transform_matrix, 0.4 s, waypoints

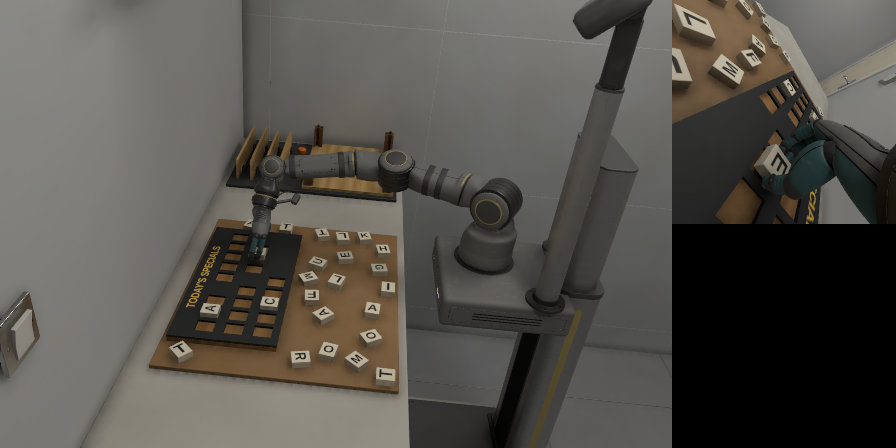R 636 18 52, 18 0 -98, 0 100 0, 28, tips 14 18 104, 18 58 105, 3 58 105. Base. Camera 394 1312 939, 3 -86 -52, -100 -7 6
matrix: -0.985 0.002 0.175 0.636 0.002 1.000 0.001 0.018 -0.175 0.002 -0.985 0.052; gripper: 0.028; thumb: 0.014 0.018 0.104; index: 0.018 0.058 0.105; middle: 0.003 0.058 0.105
base: 0.000 0.000 0.000

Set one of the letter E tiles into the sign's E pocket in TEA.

matrix: -0.984 -0.011 0.175 0.636 -0.010 1.000 0.003 0.017 -0.175 0.001 -0.984 0.048; gripper: 0.013; thumb: 0.017 0.047 0.094; index: 0.017 0.038 0.098; middle: 0.004 0.048 0.102
